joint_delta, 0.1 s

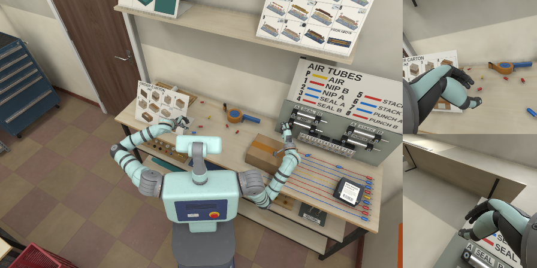R joints 11 17 57 129 93 -54 -20, 421 -473 284, 96 4 -26, 26 -3 96, 24, tips 13 21 105, 17 58 106, 3 58 105. L joints 69 62 -45 122 74 -72 108, 519 74 226, 9 -58 -81, -99 0 -11, 32, tips 12 -17 104, 18 -61 105, 3 -61 106. Torso joints 219. Base. Camera -465 -28 1323, 64 1 -77, -3 -100 -4

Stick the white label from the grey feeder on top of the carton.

R405446497533471548448501t500500500i500500500m500500501 L500500500500500499501501t500500500i500500500m500500500 B500500500
